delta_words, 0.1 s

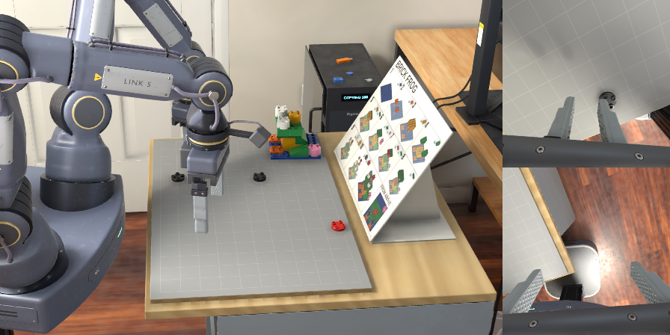R -64 743 1194, 0 100 0, -17 0 -99, 110. L -133 940 1787, 0 100 0, -44 0 -90, 29. Base. Camera 1031, 0 49 87, 100 -1 0

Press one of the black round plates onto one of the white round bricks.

R right 0 L left 31 down 21 near 24 cw 6 B500500500
